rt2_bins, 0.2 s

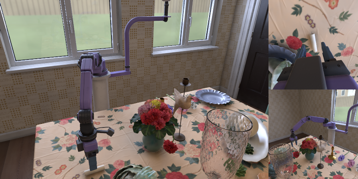R 623 -201 64, 2 0 -100, -100 0 -2, 55. Camera 1213 -272 643, -83 37 -41, 41 91 0

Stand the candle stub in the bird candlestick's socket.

0 128 128 122 128 130 126 104
